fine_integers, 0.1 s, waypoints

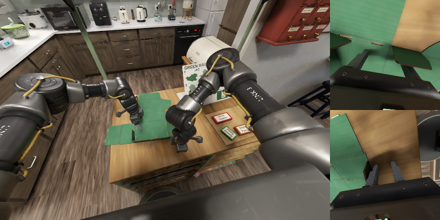R 380 -135 859, 17 -1 -99, -98 7 -17, 34. L 575 60 856, -1 -14 -99, 100 -7 0, 90. Base. Head -11 49. Camera 147 -15 1451, 64 -13 -76, -20 -98 0
37968,-13517,85909,-20559,22100,-1850,3398,57481,5958,85586,22242,20764,-1534,8964,0,0,0,-1991,8494

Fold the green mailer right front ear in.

40320,-14502,85909,-20624,21988,-1912,5264,57484,5936,84407,22280,20803,-1460,8994,-3,0,6,-1976,8490
